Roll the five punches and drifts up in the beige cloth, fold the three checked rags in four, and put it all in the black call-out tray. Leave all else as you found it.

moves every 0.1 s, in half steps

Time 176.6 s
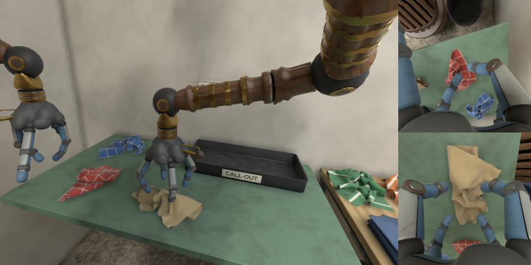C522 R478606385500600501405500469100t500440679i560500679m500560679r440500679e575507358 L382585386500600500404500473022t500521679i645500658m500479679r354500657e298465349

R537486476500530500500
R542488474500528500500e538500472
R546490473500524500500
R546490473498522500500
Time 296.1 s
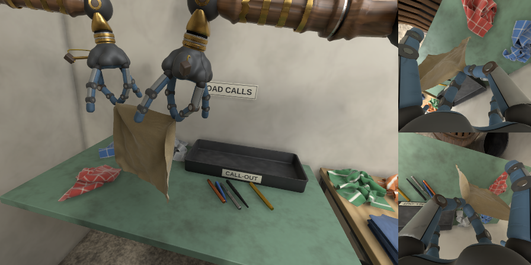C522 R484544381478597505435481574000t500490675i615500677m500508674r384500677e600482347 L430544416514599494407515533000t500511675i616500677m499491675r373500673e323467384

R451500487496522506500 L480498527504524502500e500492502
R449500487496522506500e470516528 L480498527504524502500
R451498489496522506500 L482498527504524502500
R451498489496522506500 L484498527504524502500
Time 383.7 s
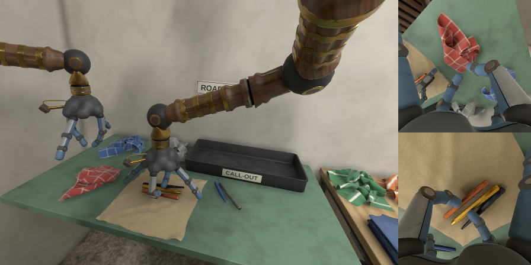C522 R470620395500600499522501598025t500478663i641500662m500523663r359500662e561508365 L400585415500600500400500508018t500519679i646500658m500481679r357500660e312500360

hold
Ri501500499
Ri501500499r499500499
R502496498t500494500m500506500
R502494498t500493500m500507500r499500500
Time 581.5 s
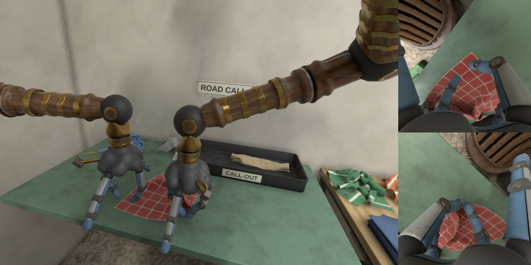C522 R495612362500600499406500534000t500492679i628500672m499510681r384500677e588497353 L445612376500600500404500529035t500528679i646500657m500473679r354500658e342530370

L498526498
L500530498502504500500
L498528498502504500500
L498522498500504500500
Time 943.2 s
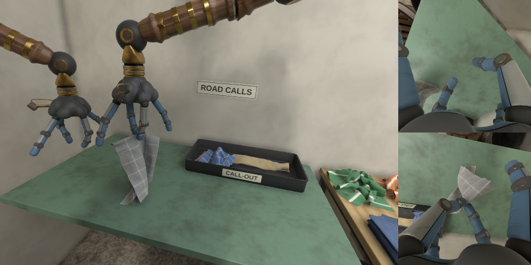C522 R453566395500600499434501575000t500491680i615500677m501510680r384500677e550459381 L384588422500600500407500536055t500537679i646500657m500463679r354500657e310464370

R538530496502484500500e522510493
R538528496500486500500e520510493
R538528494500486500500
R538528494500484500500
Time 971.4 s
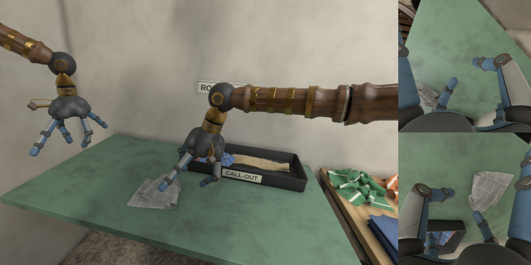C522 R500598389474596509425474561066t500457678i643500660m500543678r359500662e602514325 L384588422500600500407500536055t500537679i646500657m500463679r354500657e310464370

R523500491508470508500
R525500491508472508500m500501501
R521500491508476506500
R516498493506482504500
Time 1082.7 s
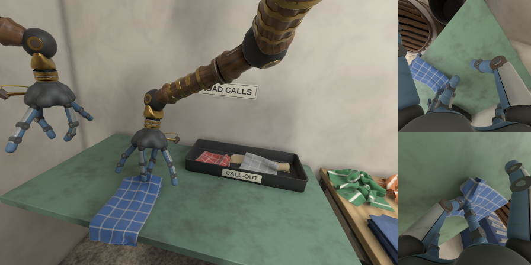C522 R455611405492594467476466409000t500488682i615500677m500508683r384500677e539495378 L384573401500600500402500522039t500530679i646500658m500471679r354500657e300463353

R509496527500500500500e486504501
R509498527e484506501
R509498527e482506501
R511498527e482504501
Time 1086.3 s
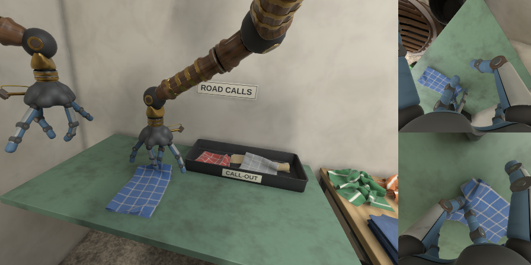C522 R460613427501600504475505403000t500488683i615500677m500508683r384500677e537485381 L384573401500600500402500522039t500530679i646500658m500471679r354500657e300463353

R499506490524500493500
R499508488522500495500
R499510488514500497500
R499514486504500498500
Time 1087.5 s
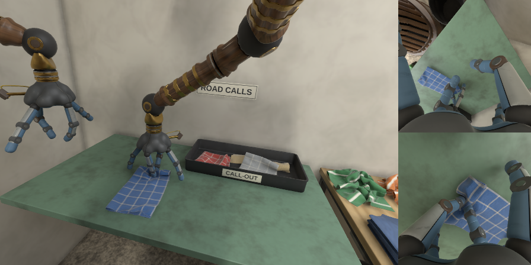C522 R459618422499600499475499403000t500488683i615500677m500508683r384500677e535489381 L384573401500600500402500522039t500530679i646500658m500471679r354500657e300463353

hold
hold
hold
R500500498
hold
hold
R502500498
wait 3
Rt500517490i503500498m500479489r497500499
R502498502t500510493i515500492m500489493r486500493
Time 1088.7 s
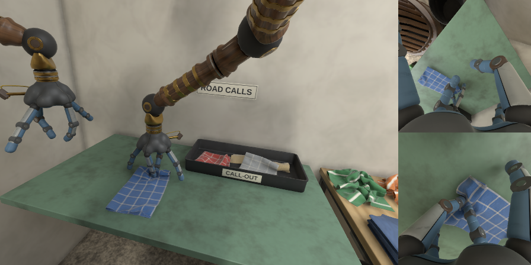C522 R459618423499600500475499403000t500488682i616500676m500508683r383500676e535489381 L384573401500600500402500522039t500530679i646500658m500471679r354500657e300463353

R504498506t500505496i522500488m500498496r479500488
R504500508t500497497i520500488m500507496r483500490
R504500508500500500500t500502497i516500489m500502495r484500489
R504498506t500495498i507500494m500507495r488500490
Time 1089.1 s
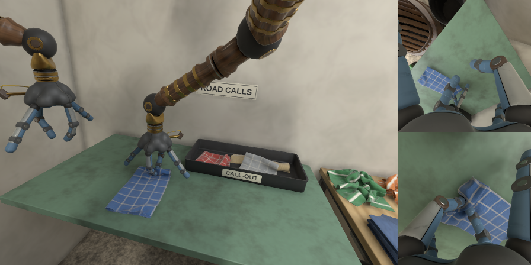C522 R459619425499600499475499403003t500488679i638500665m500511678r360500663e535490381 L384573401500600500402500522039t500530679i646500658m500471679r354500657e300463353

R504498506t500499500m500503499
R504498506t500493500i505500496m500507501
R504498506t500494501i505500496m500505502r497500497
R504498506t500490500m500510501r497500497
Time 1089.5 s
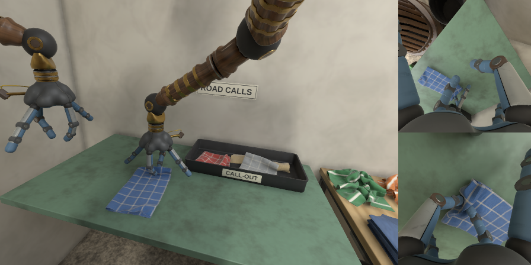C522 R460618426499600499475499403014t500483679i641500662m500517678r359500662e535490380 L384573401500600500402500522039t500530679i646500658m500471679r354500657e300463353

R504498506t500495500i505500496m500505500r497500497
R504498506t500492500m500509500r497500497
R504498506t500497500m500504500r494500494
R504498506t500493500m500507500
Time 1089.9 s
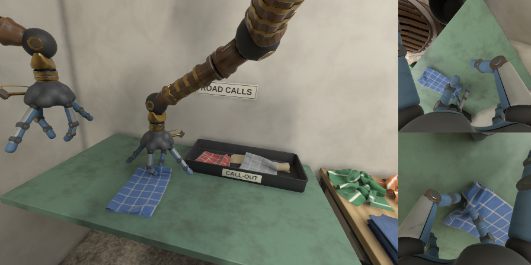C522 R460618429499600499475499403031t500475679i644500659m500525678r361500664e534491380 L384573401500600500402500522039t500530679i646500658m500471679r354500657e300463353

R504498506t500496500i502500498m500504501
R504498506t500494500m500506500
R504498504
Ri503500497m500503500
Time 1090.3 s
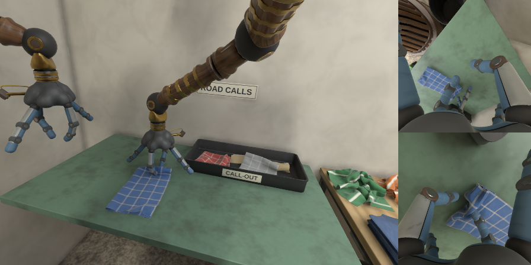C522 R461618430499600499475499403043t500468679i644500660m500531678r360500663e534491380 L384573401500600500402500522039t500530679i646500658m500471679r354500657e300463353

hold
R500498498
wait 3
R502490498t500498500m500502500
R502482498
R502472498500498498500
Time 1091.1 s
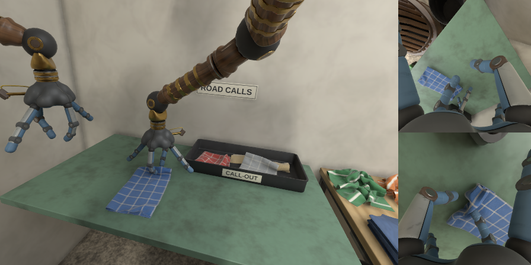C522 R461617431499600499475499403046t500467679i644500660m500532679r360500663e534490380 L384573401500600500402500522039t500530679i646500658m500471679r354500657e300463353

R500464498500496498500t500497500m500503500
R498460496502496500500t500496500m500505500
R500462494500496500500e506476504
R499466486500496500500e504476504
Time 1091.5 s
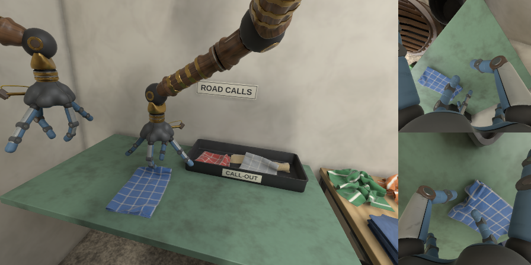C522 R461609430500600500478500403054t500463679i644500660m500537679r360500663e537485382 L384573401500600500402500522039t500530679i646500658m500471679r354500657e300463353

R495468480500496500500t500497500m500503500e506480502
R494478472500494500500t500494500m500506500e502490502
R490490465500494500500e498496502
R490498461500494500500e496498502
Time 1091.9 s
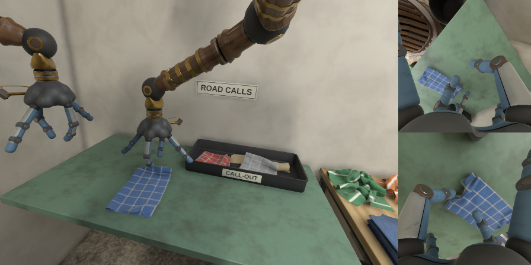C522 R459604425500600501481501402065t500458679i644500660m500542679r360500663e538481382 L384573401500600500402500522039t500530679i646500658m500471679r354500657e300463353

R490500461498494500500e498500500
R490500461e498500500
R490500461500496500500t500498500m500502500
R490502461500494500500
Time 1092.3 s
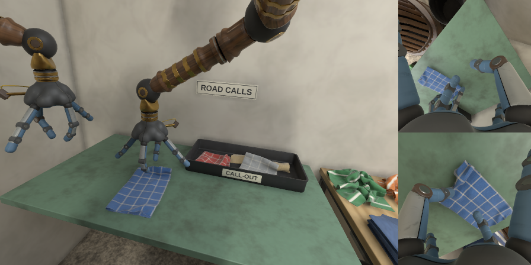C522 R456605417500600500485500401068t500456679i644500660m500544679r360500663e539480382 L384573401500600500402500522039t500530679i646500658m500471679r354500657e300463353

R492506463t500498500m500502500
R494516466500498500500
R494524472
R495530478e484520499
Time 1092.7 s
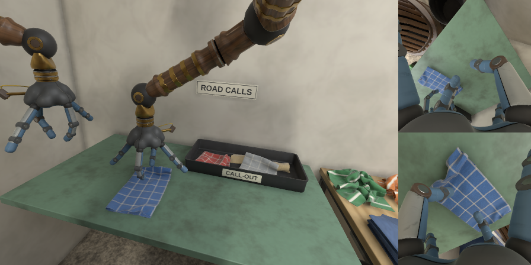C522 R455608410500600500487500401071t500454679i644500660m500545679r360500663e538482382 L384573401500600500402500522039t500530679i646500658m500471679r354500657e300463353

R497532486e488518497
R500534492e486526497
R502534494500498500500e488528495
R502526496e492522496
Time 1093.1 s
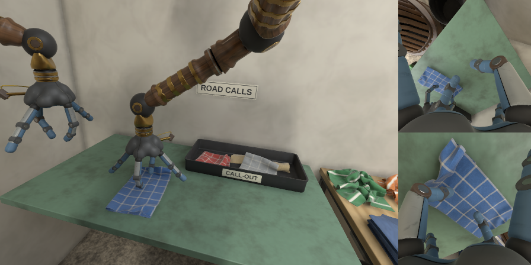C522 R454616408501600500488500401072t500454679i644500660m500546679r360500663e536487381 L384573401500600500402500522039t500530679i646500658m500471679r354500657e300463353

R502516498e492516498
R500508496e496510498
Re494506500
hold
hold
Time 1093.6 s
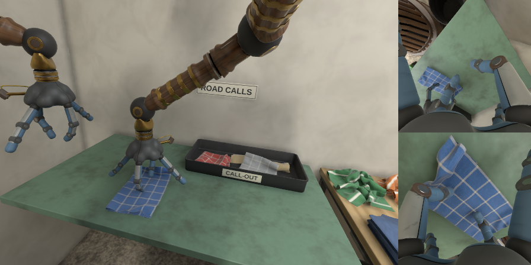C522 R454619408501600500488500401072t500454679i644500660m500546679r360500663e535488381 L384573401500600500402500522039t500530679i646500658m500471679r354500657e300463353

R502500498
R502504498
R500506498
R500504498
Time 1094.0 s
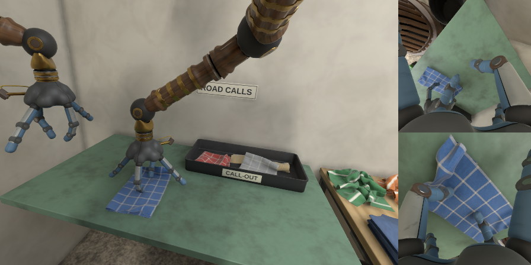C522 R454620408500600500488500401071t500455679i644500660m500546679r360500663e535489381 L384573401500600500402500522039t500530679i646500658m500471679r354500657e300463353

R502502498
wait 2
Rt500504500i502500498m500496500
hold
R500502496m500496500
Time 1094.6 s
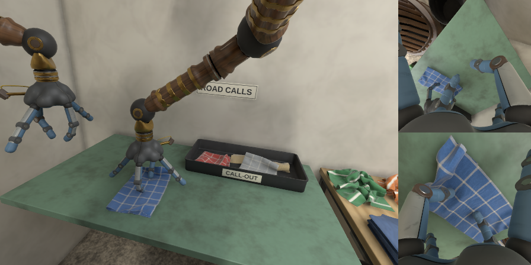C522 R454620408500600500488500401067t500457678i643500660m500544679r360500663e535489381 L384573401500600500402500522039t500530679i646500658m500471679r354500657e300463353

R500504496t500504500m500495500
hold
Rt500504500m500496500
Rt500503500m500496500
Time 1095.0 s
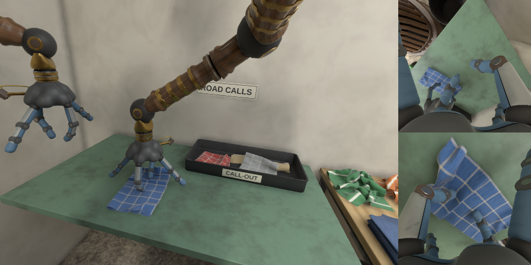C522 R454620408500600501488501401058t500462678i643500661m500539678r360500663e535489381 L384573401500600500402500522039t500530679i646500658m500471679r354500657e300463353

Rt500503500m500496500
Rt500503501m500496501
Rt500503501m500496501
Rt500503501m500496500
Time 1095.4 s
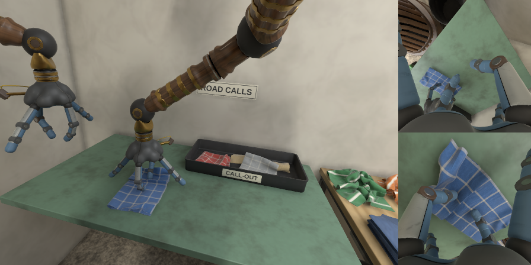C522 R454620408500600501488501401051t500465679i643500661m500535679r360500663e535489381 L384573401500600500402500522039t500530679i646500658m500471679r354500657e300463353

Rt500504500m500495500
Rt500505500m500494500
hold
Rt500504500m500495500
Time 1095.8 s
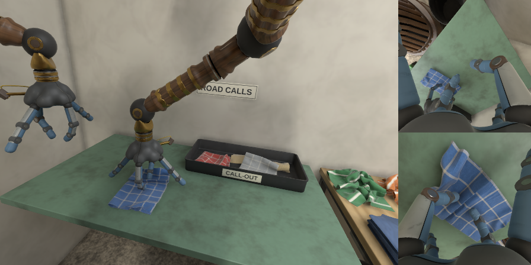C522 R454620408500600501488501401040t500470678i643500661m500529679r360500663e535489381 L384573401500600500402500522039t500530679i646500658m500471679r354500657e300463353

Rt500504501m500495500
Rm500495500
Rt500504500m500495500
R502504496t500505500m500495500
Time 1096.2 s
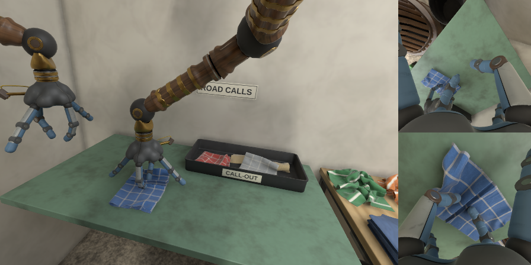C522 R454620408500600501488501401030t500475679i643500661m500524679r360500663e535489381 L384573401500600500402500522039t500530679i646500658m500471679r354500657e300463353

Rt500505500m500495500
Rm500495500
Rt500504501m500495500
Rt500504501m500495500
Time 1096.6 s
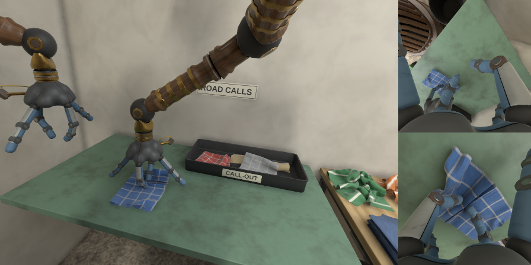C522 R454620408500600500488501401019t500480678i643500661m500519679r360500663e535489381 L384573401500600500402500522039t500530679i646500658m500471679r354500657e300463353

Rt500504501m500495500
R502502496t500505500m500494500
Rt500500499m500494499
R502504496t500499499m500493499
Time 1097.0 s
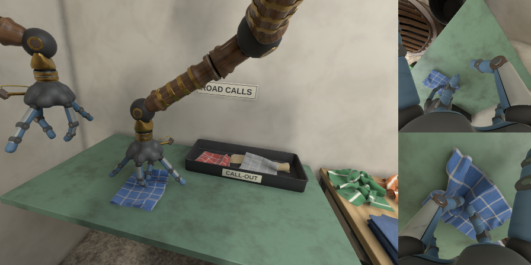C522 R454620408500600500488500401009t500485679i643500661m500513680r360500663e535489381 L384573401500600500402500522039t500530679i646500658m500471679r354500657e300463353

Rt500498500m500493499
Rm500498499
Rt500504499i502500498m500494497r495500496
Rt500508497i498500502m500490494r499500499
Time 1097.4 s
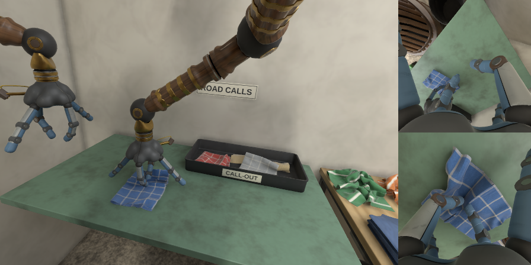C522 R454620408500600500488500401005t500485678i642500661m500510679r359500662e535489381 L384573401500600500402500522039t500530679i646500658m500471679r354500657e300463353

R502504498t500508497i494500505m500489494r504500503
R502504496i492500506r508500506
R502504496i491500507r507500505
Ri493500505r504500503
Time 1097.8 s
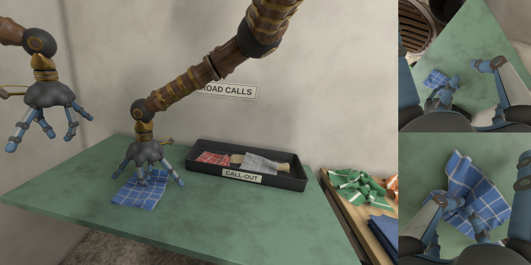C522 R454620408500600500488500401002t500487678i635500667m499509678r369500670e535489381 L384573401500600500402500522039t500530679i646500658m500471679r354500657e300463353

Ri493500505
Ri496500502r499500499
Ri497500502
hold
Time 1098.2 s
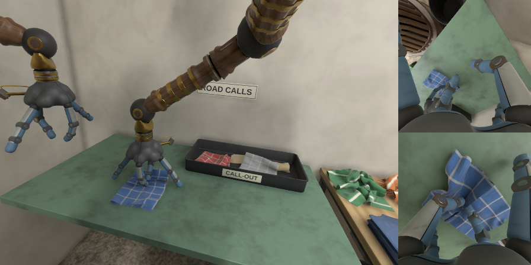C522 R454620408500600500488500401002t500487678i629500671m499509678r371500671e535489381 L384573401500600500402500522039t500530679i646500658m500471679r354500657e300463353

Rt500508496i496500502m501486492r503500502
Rt500508495i497500501m501486491r505500503
Ri498500501m501485491
Rt500509495i496500502r502500501
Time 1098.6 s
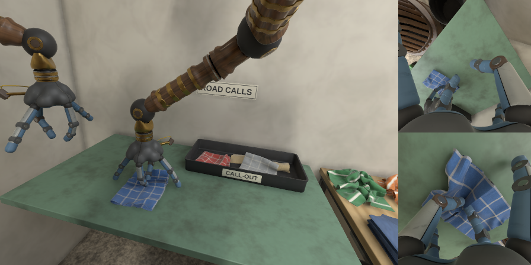C522 R454620408500600500488500401002t500487678i625500673m499509678r375500673e535489381 L384573401500600500402500522039t500530679i646500658m500471679r354500657e300463353

Ri494500503r502500501
Ri495500502r502500501
Ri496500502
R502498496i496500501r502500501
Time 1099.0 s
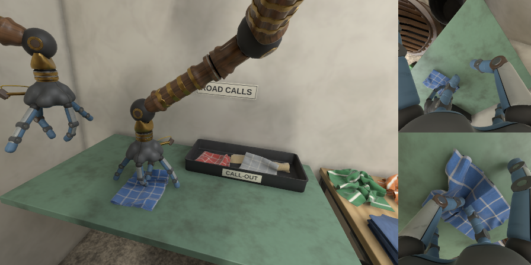C522 R454620408500600500488500401002t500487678i619500676m499509678r377500674e535489381 L384573401500600500402500522039t500530679i646500658m500471679r354500657e300463353

R502496494i496500502r502500501
R500490492
R501480490r502500501
R501474490
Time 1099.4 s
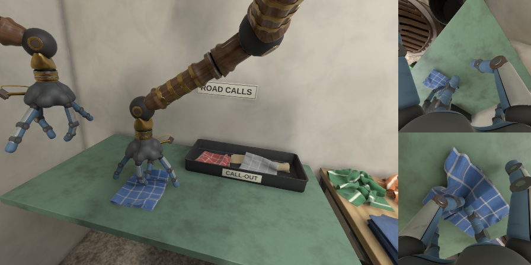C522 R454617407500600500488500401002t500488678i616500677m499509678r379500675e536488381 L384573401500600500402500522039t500530679i646500658m500471679r354500657e300463353

R501474490500502502500
R500474492r501500500
R500474492r501500500
R500474492r502500500e500482504
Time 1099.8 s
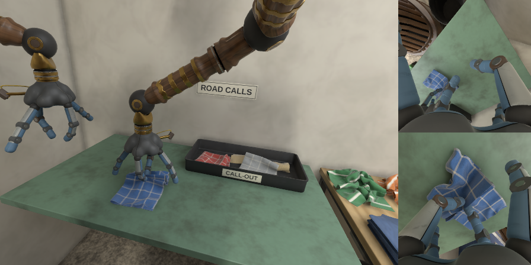C522 R454612405500600500487500401002t500488678i616500677m499509678r380500676e538485381 L384573401500600500402500522039t500530679i646500658m500471679r354500657e300463353

R500474492r503500501
R500474492r504500501
R500474492
R500474492r502500501
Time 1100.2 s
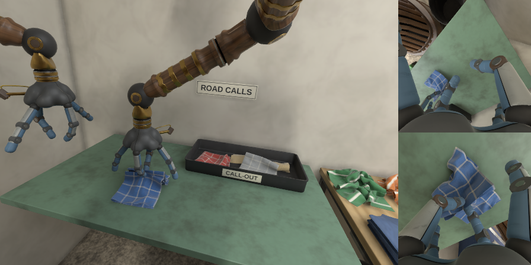C522 R454606404500600500487500401002t500488678i616500677m499509678r385500677e540481382 L384573401500600500402500522039t500530679i646500658m500471679r354500657e300463353

R500474494
R502474494
R502472496
R502472498e496482504
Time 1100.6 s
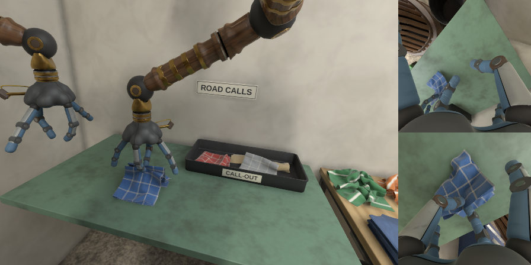C522 R454600404500600500487500401002t500488678i616500677m499509678r385500677e541477382 L384573401500600500402500522039t500530679i646500658m500471679r354500657e300463353

R502474498
R502474498
R502472500498502500500
R502472500
